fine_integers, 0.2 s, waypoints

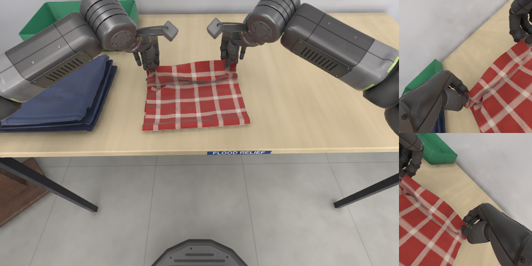R 644 -82 83, 6 4 -100, 96 25 7, 0, tips 17 49 120, 21 61 126, 4 56 124, -12 54 122, -28 56 109. L 630 130 81, 7 -3 -100, -99 9 -7, 0, tips 12 -46 122, 18 -54 126, 3 -54 125, -13 -48 122, -28 -50 109. Base. Head 0 46. Camera 160 0 443, 56 0 -83, 0 -100 0
64413,-8170,8312,19004,24683,1147,0,1737,4880,12028,2085,6090,12559,431,5618,12399,-1234,5383,12159,-2803,5580,10948,62989,12962,8078,-20914,22934,-1039,0,1169,-4633,12150,1819,-5415,12562,319,-5408,12476,-1274,-4819,12193,-2791,-4979,10934,0,0,0,15,8000

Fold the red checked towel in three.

62812,-8347,7898,19016,24703,1324,0,1864,6632,11107,1995,4293,11849,488,5168,12164,-1235,5376,12161,-2797,5576,10949,61491,12837,7663,-20953,22965,-1325,0,1855,-6832,10999,1984,-3721,11800,470,-4595,12093,-1274,-4858,12194,-2782,-4975,10935,-1,3,0,15,7997
